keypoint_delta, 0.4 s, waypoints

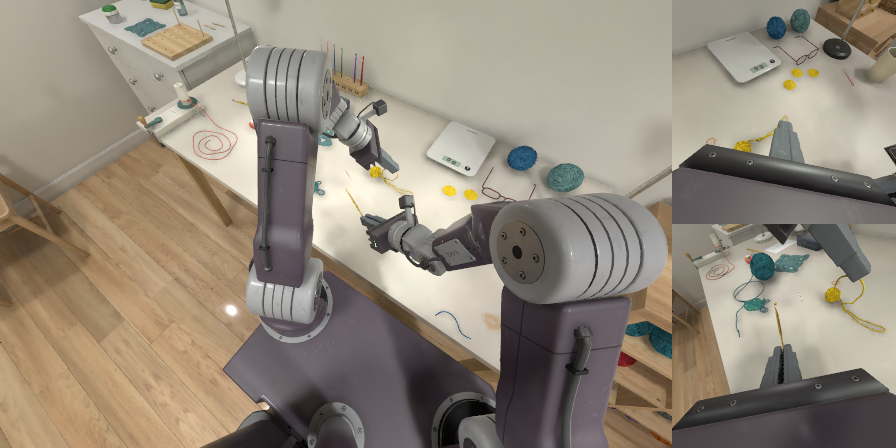R 83 610 379, -40 64 66, 86 2 51, 4. L 157 549 510, 68 74 6, 5 4 -100, 0. Camera 1417, 0 86 52, 100 0 0

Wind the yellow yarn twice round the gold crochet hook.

R491508520487474512478473509 L465483483496502484499503484
